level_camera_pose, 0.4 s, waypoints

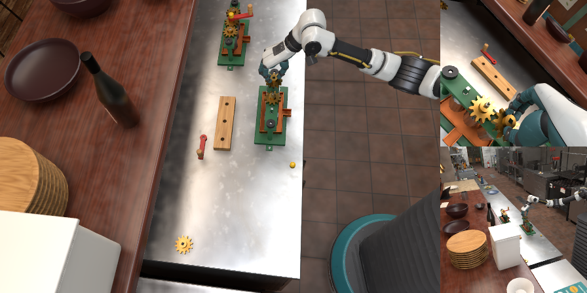R 83 914 706, 0 100 2, -100 1 -9, 15, tips 14 30 124, 24 61 126, 6 60 125, -10 43 56, -22 42 51. Base. Camera 1078, -10 89 44, 99 11 0
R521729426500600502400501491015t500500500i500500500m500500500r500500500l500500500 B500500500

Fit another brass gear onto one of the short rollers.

R521729427498600499400498491001t503522492i498486495m500491496l501499501
